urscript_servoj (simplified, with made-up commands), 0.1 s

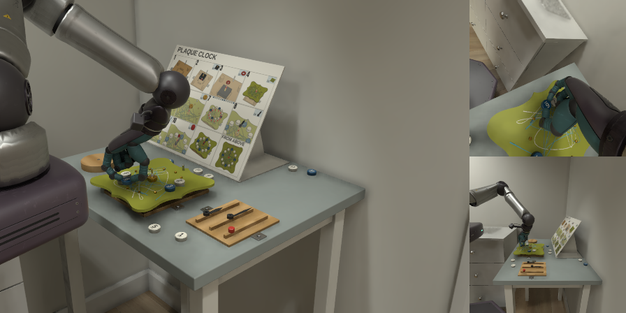R joints -51 67 -60 111 -92 -88 17, 403 126 49, 2 -4 -100, -34 94 -5, 9, tips 18 29 107, 19 62 108, 7 45 62, -10 42 56, -22 41 51. Torso joints 712. Base. Camera -263 -646 507, 75 55 -37, 59 -81 2
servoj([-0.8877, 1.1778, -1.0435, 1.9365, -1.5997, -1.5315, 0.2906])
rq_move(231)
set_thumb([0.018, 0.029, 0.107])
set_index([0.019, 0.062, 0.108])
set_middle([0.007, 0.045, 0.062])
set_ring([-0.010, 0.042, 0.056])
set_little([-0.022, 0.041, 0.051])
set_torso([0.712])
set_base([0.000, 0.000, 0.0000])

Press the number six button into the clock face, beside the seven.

servoj([-0.9052, 1.1933, -1.0372, 1.9430, -1.5728, -1.4926, 0.2980])
rq_move(255)
set_thumb([0.019, 0.042, 0.100])
set_index([0.021, 0.048, 0.100])
set_ring([-0.011, 0.042, 0.057])
set_little([-0.021, 0.041, 0.051])
set_base([0.000, 0.000, -0.0002])
